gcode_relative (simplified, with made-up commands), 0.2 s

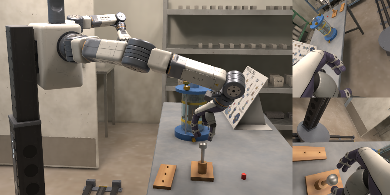R 381 -639 155, 0 0 -100, -21 98 0, 40, tips 15 19 124, 24 75 126, 7 74 125, -10 41 66, -22 39 59. L 565 457 332, 0 0 -100, 11 99 0, 39, tips 15 -20 125, 23 -73 125, 7 -74 125, -10 -40 66, -21 -39 59. Base. Camera -369 -1624 577, 46 86 -23, 88 -47 0

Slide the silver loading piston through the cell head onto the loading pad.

T1 G91 G1 X0.1 Y-0.1 Z-18.8 A0.1 B-0.2 C0.0 S30.4
T1 M100 (thumb) 0.0 2.1 0.5
T1 M100 (index) 0.0 -4.1 -0.5
T1 M100 (middle) 0.0 -2.5 0.0
T2 G91 G1 X0.0 Y0.0 Z0.0 A0.0 B0.0 C0.0 S38.7
